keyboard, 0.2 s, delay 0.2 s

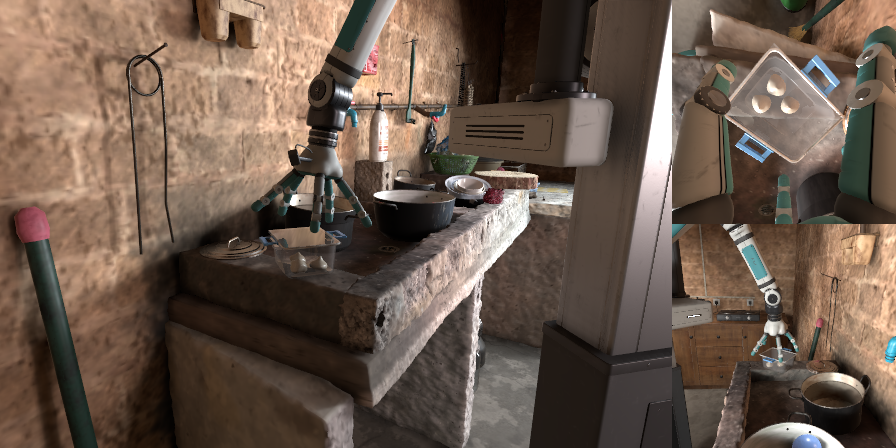R -54 189 848, -17 98 -9, -17 6 98, 158, tips 0 -90 147, 111 -36 131, 53 73 147, -53 73 147, -112 -37 129. Camera 350, 0 23 97, 100 0 0

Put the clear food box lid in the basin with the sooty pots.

> a1 f13 s2
